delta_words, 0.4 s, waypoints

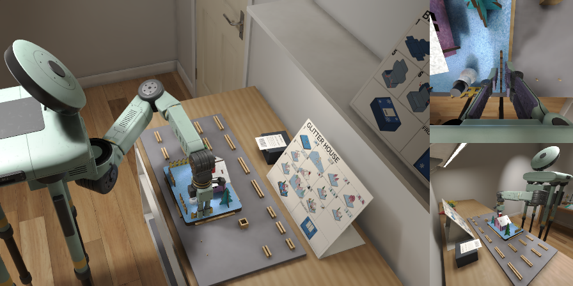R -22 1338 1109, 0 100 -1, 36 -1 -93, 14. Base. Camera 1405, 1 67 74, 100 -2 0

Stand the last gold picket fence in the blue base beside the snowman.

R left 8 up 65 near 3 tipaway 0
